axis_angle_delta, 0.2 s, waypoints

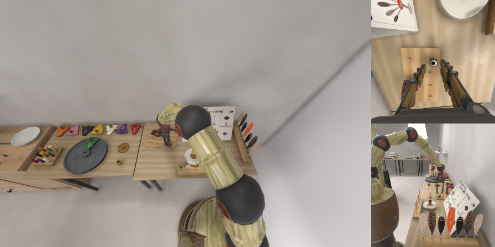R 511 428 78, 0 -1 -100, -99 -13 0, 42. Base. Camera 53 212 938, 61 10 -79, 17 -98 0

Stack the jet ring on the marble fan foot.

position: 0.0 0.0 -0.3; rotation: 0.76 -0.45 0.47 0.5
base: 0.0 0.0 0.0
